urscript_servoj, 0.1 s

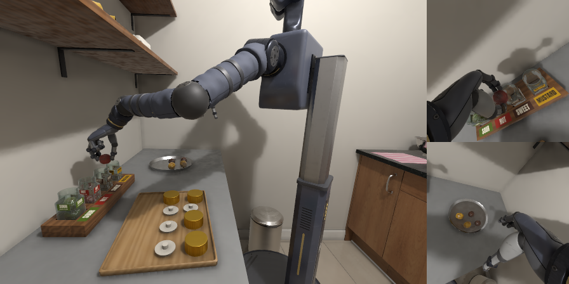R joints 104 3 -109 113 60 -82 116, 434 72 305, 0 0 -100, 100 0 0, 96, tips 15 -12 123, 21 106 124, 4 106 125, -13 107 122, -28 104 102. L joints 7 63 -9 87 36 -61 50, 507 581 170, 0 0 -100, -77 -64 0, 33, tips 15 -22 124, 24 -69 125, 6 -72 125, -10 -42 56, -22 -41 51. Torso joints 881. Base. Camera -249 866 395, 61 -76 -22, -78 -63 2
servoj([1.8138, 0.0574, -1.9065, 1.9778, 1.0554, -1.4263, 2.0277]) # right
rq_move(0) # right
set_thumb([0.015, -0.012, 0.123]) # right
set_index([0.021, 0.106, 0.124]) # right
set_middle([0.004, 0.106, 0.125]) # right
set_ring([-0.013, 0.107, 0.122]) # right
set_little([-0.028, 0.104, 0.102]) # right
servoj([0.1183, 1.0917, -0.1632, 1.5204, 0.6221, -1.0628, 0.8648]) # left
rq_move(168) # left
set_thumb([0.015, -0.022, 0.124]) # left
set_index([0.024, -0.069, 0.125]) # left
set_middle([0.006, -0.072, 0.125]) # left
set_ring([-0.010, -0.042, 0.056]) # left
set_little([-0.022, -0.041, 0.051]) # left
set_torso([0.881])
set_base([0.000, 0.000, 0.0000])

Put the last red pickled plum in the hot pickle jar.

servoj([0.0394, 1.1320, -0.1028, 1.4286, 0.6759, -0.9814, 0.8414]) # left
rq_move(207) # left
set_thumb([0.016, -0.035, 0.121]) # left
set_index([0.023, -0.062, 0.124]) # left
set_middle([0.006, -0.065, 0.123]) # left
set_ring([-0.011, -0.042, 0.056]) # left
set_little([-0.021, -0.041, 0.052]) # left
set_base([0.000, 0.000, -0.0004])
